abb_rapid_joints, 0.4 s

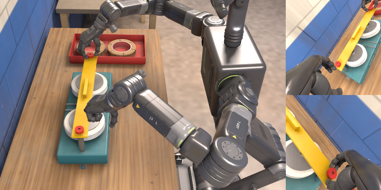R joints 92 52 -76 96 73 -68 26, 573 -227 979, 0 0 -100, 94 34 0, 29, tips 15 24 124, 24 68 125, 6 68 125, -10 40 66, -21 39 60. L joints 126 67 -101 108 98 -67 15, 480 268 1072, 1 0 -100, -88 48 -1, 50, tips 15 -14 124, 24 -79 125, 6 -79 126, -10 -40 66, -22 -39 59. Torso joints 244. Base. Camera 396 987 1851, -4 -73 -68, -100 2 4
T_ROB_R: MoveAbsJ [91.6,51.8,-75.9,96.5,73.3,-68.0,26.0], vmax, fine, tool0;
T_ROB_R: g_MoveTo 29.4;
T_ROB_R: Set_thumb [15.2,23.7,124.2];
T_ROB_R: Set_index [23.6,68.1,125.4];
T_ROB_R: Set_middle [5.9,68.1,125.5];
T_ROB_R: Set_ring [-9.6,40.3,66.2];
T_ROB_R: Set_little [-21.2,39.3,59.8];
T_ROB_L: MoveAbsJ [125.9,66.6,-100.8,108.4,97.9,-66.7,14.9], vmax, fine, tool0;
T_ROB_L: g_MoveTo 49.6;
T_ROB_L: Set_thumb [15.2,-14.5,124.1];
T_ROB_L: Set_index [23.6,-78.7,125.1];
T_ROB_L: Set_middle [6.1,-79.4,125.6];
T_ROB_L: Set_ring [-10.3,-39.8,66.4];
T_ROB_L: Set_little [-21.7,-39.4,59.3];
Set_torso [243.9];
Set_base [0.0,0.0,0.0];

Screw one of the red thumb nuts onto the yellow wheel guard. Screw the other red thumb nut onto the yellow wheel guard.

T_ROB_R: MoveAbsJ [91.1,49.4,-75.1,99.4,62.8,-76.2,46.2], vmax, fine, tool0;
T_ROB_R: g_MoveTo 9.7;
T_ROB_R: Set_thumb [16.3,37.5,120.9];
T_ROB_R: Set_index [23.3,59.9,123.7];
T_ROB_R: Set_middle [5.9,60.1,123.3];
T_ROB_R: Set_ring [-9.6,40.3,64.8];
T_ROB_R: Set_little [-21.1,39.4,59.1];
T_ROB_L: g_MoveTo 49.5;
T_ROB_L: Set_thumb [15.3,-14.2,124.2];
T_ROB_L: Set_index [23.6,-78.9,125.1];
T_ROB_L: Set_middle [6.0,-79.5,125.5];
T_ROB_L: Set_ring [-10.4,-40.0,66.0];
T_ROB_L: Set_little [-20.8,-39.4,58.4];
